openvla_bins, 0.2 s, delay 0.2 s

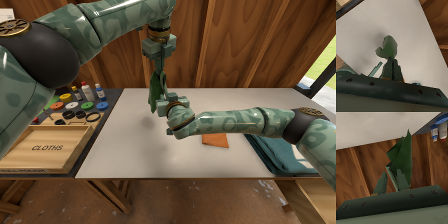R -7 -64 503, -23 -46 86, -97 15 -18, 27. L -34 -165 474, -6 57 82, 75 -52 41, 3. Base. Head 0 40. Camera 1313, 0 -76 -65

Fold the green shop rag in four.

128 128 129 128 128 128 62 128 128 128 128 128 128 11 128 128 128 128 128
